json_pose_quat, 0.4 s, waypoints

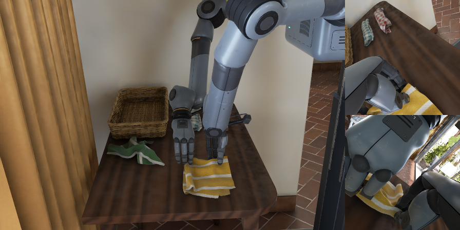R 482 82 58, 1 21 -98, 5 98 21, 0, tips 17 32 122, 24 47 124, 6 46 124, -13 48 121. L 379 88 57, -1 22 -98, 5 97 22, 0, tips 16 -39 122, 24 -56 123, 6 -55 126, -13 -51 122. Base. Camera 537 1063 648, -1 -92 -40, -100 3 -4
{"right": {"position": [0.482, 0.082, 0.058], "rotation": [0.003, 0.023, 0.994, 0.104], "gripper": 0.000, "thumb": [0.017, 0.032, 0.122], "index": [0.024, 0.047, 0.124], "middle": [0.006, 0.046, 0.124], "ring": [-0.013, 0.048, 0.121]}, "left": {"position": [0.379, 0.088, 0.057], "rotation": [0.005, -0.023, -0.994, -0.110], "gripper": 0.000, "thumb": [0.016, -0.039, 0.122], "index": [0.024, -0.056, 0.123], "middle": [0.006, -0.055, 0.126], "ring": [-0.013, -0.051, 0.122]}, "base": [0.000, 0.000, 0.000]}

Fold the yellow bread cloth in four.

{"right": {"position": [0.481, 0.082, 0.058], "rotation": [0.003, 0.023, 0.994, 0.103], "thumb": [0.020, 0.059, 0.112], "index": [0.023, 0.031, 0.115], "middle": [0.006, 0.038, 0.119], "ring": [-0.013, 0.049, 0.121]}, "left": {"position": [0.378, 0.089, 0.057], "rotation": [0.005, -0.022, -0.994, -0.110], "thumb": [0.021, -0.067, 0.109], "index": [0.023, -0.044, 0.118], "middle": [0.006, -0.043, 0.120], "ring": [-0.013, -0.050, 0.121]}}
